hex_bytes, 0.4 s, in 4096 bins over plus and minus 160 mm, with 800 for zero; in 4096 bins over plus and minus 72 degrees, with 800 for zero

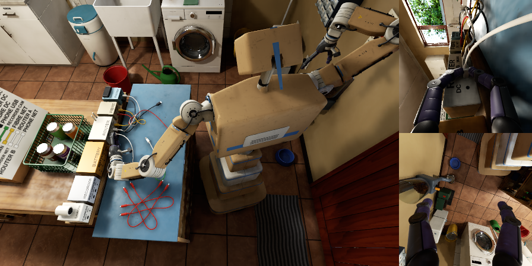R 595 812 849, 0 100 0, -97 0 -24, 126, tips 0 -74 146, 0 74 147. L -514 1024 550, -27 10 96, 5 99 -9, 6, tips 0 13 145, 0 -10 145. Base. Camera 1077, -3 88 48, 100 3 0

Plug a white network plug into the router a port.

7F78117FB8008008000008008008008008008007FA7F57997678087FFEA18008A083D80071A863800800800
